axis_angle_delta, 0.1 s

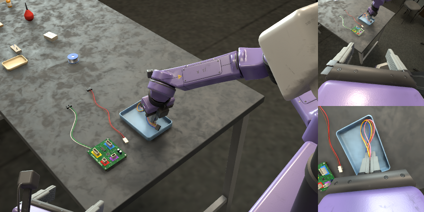R 646 -321 33, 34 -11 -93, -31 -95 0, 5. L 418 132 284, 33 -77 -55, -92 -39 -1, 94. Camera 26 303 888, 51 -53 -68, -74 -67 -2

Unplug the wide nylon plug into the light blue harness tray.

right position: 0.0 0.0 -0.1; rotation: 0.30 0.89 -0.36 0.1; gripper: 0.0
left position: 0.0 0.0 0.0
